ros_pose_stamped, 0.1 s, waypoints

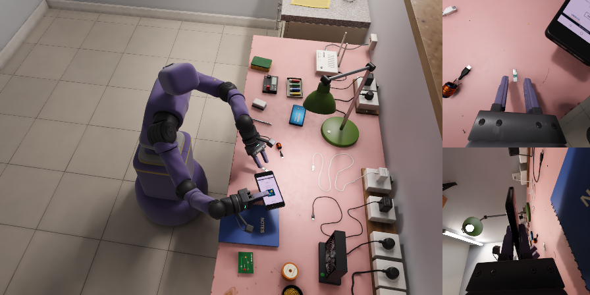R 518 -354 80, 89 45 0, 0 0 -100, 8. L 500 -191 38, 49 -40 -77, -64 -77 -1, 26. Camera 451 -908 1143, -9 57 -82, 99 16 0
right_pose: {position: {x: 0.5183, y: -0.3537, z: 0.0802}, orientation: {x: -0.604, y: 0.369, z: -0.370, w: 0.602}}
right_gripper: {position: 0.0084}
left_pose: {position: {x: 0.5000, y: -0.1914, z: 0.0377}, orientation: {x: 0.886, y: -0.319, z: 0.318, w: 0.111}}
left_gripper: {position: 0.0260}

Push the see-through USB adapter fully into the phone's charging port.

right_pose: {position: {x: 0.5184, y: -0.3532, z: 0.0804}, orientation: {x: -0.605, y: 0.370, z: -0.368, w: 0.602}}
right_gripper: {position: 0.0000}
left_pose: {position: {x: 0.5085, y: -0.1959, z: 0.0377}, orientation: {x: 0.899, y: -0.273, z: 0.329, w: 0.098}}
